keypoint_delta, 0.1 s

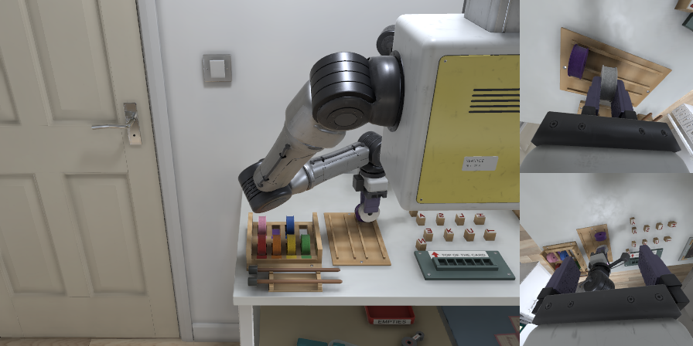R 337 496 1272, 0 100 0, 100 0 -1, 94. L 289 733 1128, 1 100 0, 15 0 -99, 20. Base. Camera 824, -1 49 87, 100 1 0

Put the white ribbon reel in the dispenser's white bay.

R500500500 L492474499502500509494499490 B500500500
